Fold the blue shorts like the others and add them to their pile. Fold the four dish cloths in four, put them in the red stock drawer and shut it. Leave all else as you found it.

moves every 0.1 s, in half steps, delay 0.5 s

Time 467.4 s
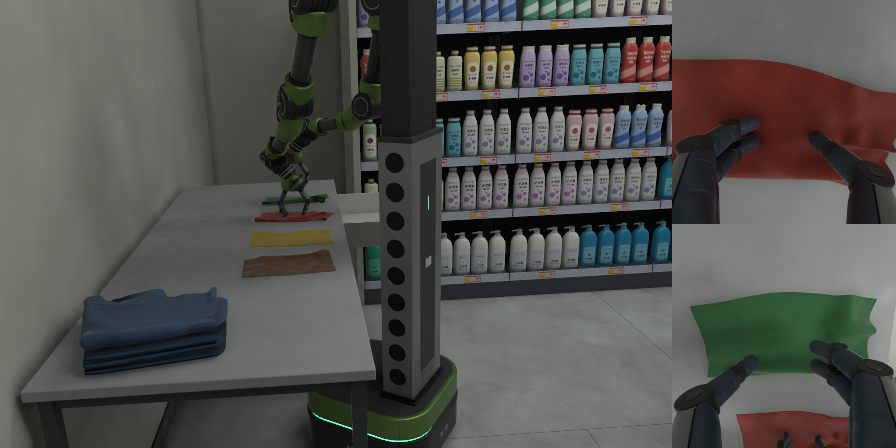C518 R450649862500600500600500497055t500463646i512535647m488536647e528565806 L452663801500600500599500489053t500536645i512465647m488465646e464554742

L501506496
L501506497
L501506496
hold
Li500499501m500498501
L501502496
Li500498501
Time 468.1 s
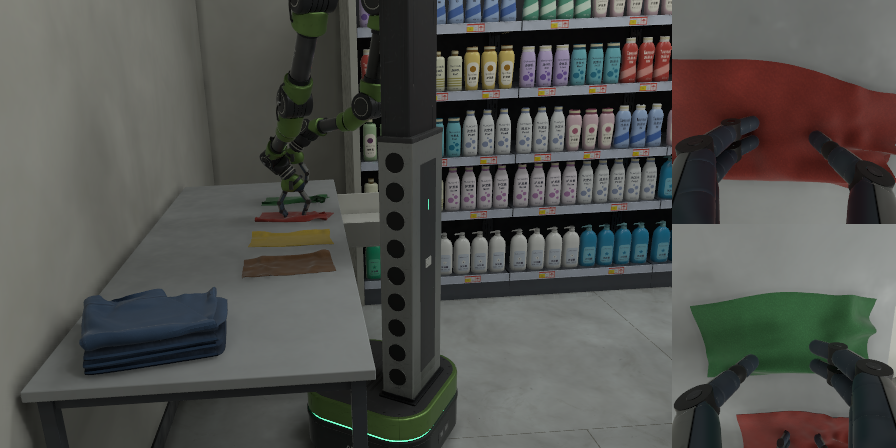C518 R450649862500600500600500497055t500463646i512535647m488536647e528565806 L452664801500600500599500489053t500536645i512465646m488465646e464553743

hold
L503502495t500501501m500497501
Li500497501
hold
Lm500497501
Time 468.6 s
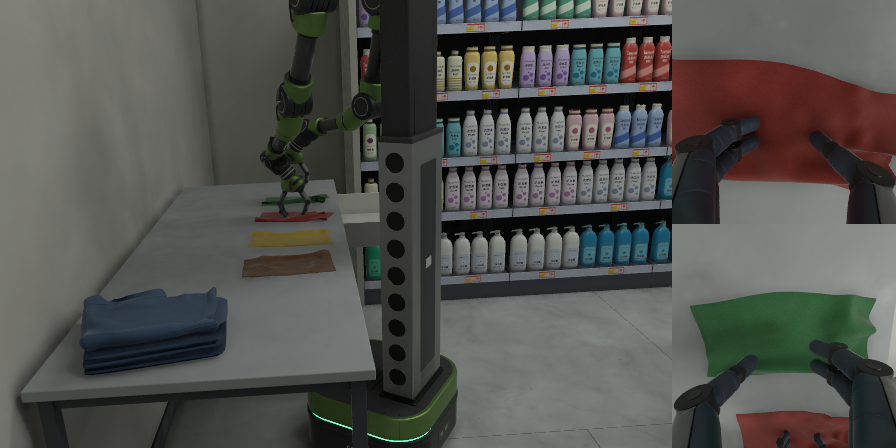C518 R450649862500600500600500497055t500463646i512535647m488536647e528565806 L452664801499600500599501489053t500536645i512466646m488466646e463552743

hold
Li500497501m500497501
hold
L503502495500500500500t500496500i500503501m500503501
Lt500495500i500505500m500505500
Lt500495500i500505500
Lt500494500i500506500m500506500
Lt500494500i500505500m500505500
Lt500494500i500505500m500505500
Lt500494500i500505500m500505500
L503504495t500494500i500505500m500505500
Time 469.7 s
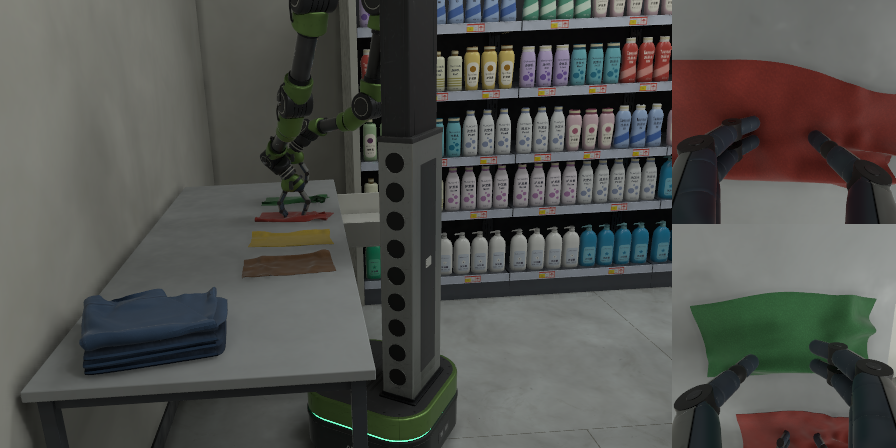C518 R450649862500600500600500497055t500463646i512535647m488536647e528565806 L452664801499600500599501489049t500534646i512467647m488467647e464553743

Lt500494500i500505500m500505500
Lt500494500i500505500m500505500
Lt500494500i500505500m500505500
Lt500494500i500505500m500505500
Lt500495500i500505500m500505500
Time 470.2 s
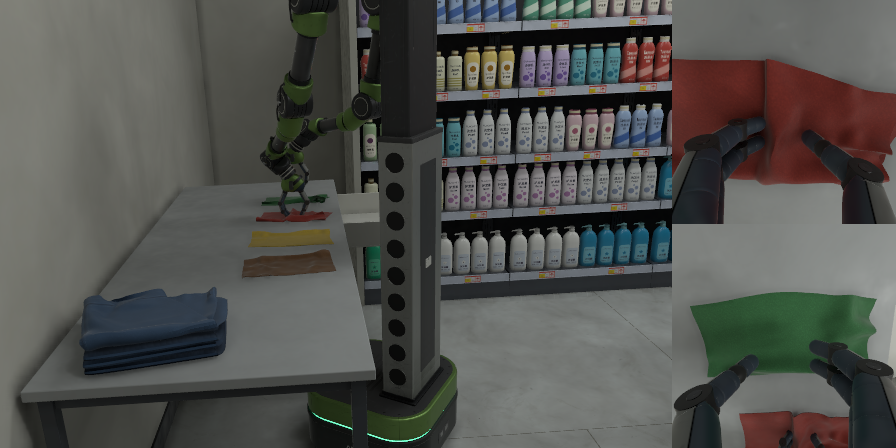C518 R450649862500600500600500497055t500463646i512535647m488536647e528565806 L452664801499600500599501489036t500526646i512473647m488473647e464553743

Lt500495500i500505500m500505500
Lt500495500i500505500m500505500
Lt500495500i500505500m500505500
L500502494t500495500i500504500m500504500
Lt500495500i500504500m500504500
